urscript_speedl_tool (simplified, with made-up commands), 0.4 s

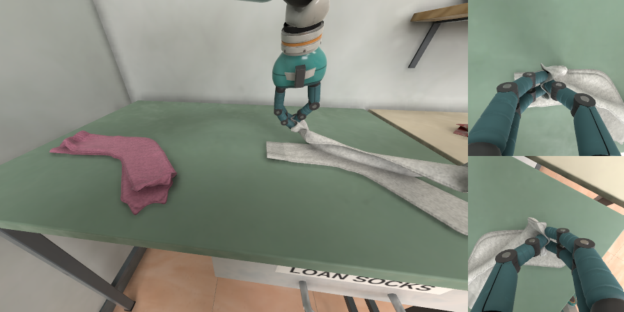R 381 145 167, 22 94 27, 43 15 -89, 0, tips 0 -7 146, 12 6 148, -12 5 147. L 141 142 349, 22 94 27, 96 -16 -23, 0, tips 0 5 146, 12 -5 147, -12 -5 148. Base. Head 9 36. Camera 360, 0 58 81, 100 0 0

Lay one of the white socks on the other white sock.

right: speedl(in_tool([-0.074, 0.039, 0.061, -0.22, -0.43, 0.00]), a=5)
right: rq_move(255)
right: set_thumb([0.000, 0.000, 0.000])
right: set_index([0.000, 0.000, 0.000])
right: set_middle([0.000, 0.000, 0.000])
left: speedl(in_tool([-0.074, -0.038, 0.063, 0.23, -0.42, 0.00]), a=5)
left: rq_move(255)
left: set_thumb([0.000, 0.000, 0.000])
left: set_index([0.000, 0.000, 0.000])
left: set_middle([0.000, 0.000, 0.000])
set_base([0.000, 0.000, 0.000])
set_head([0.00, 0.00])
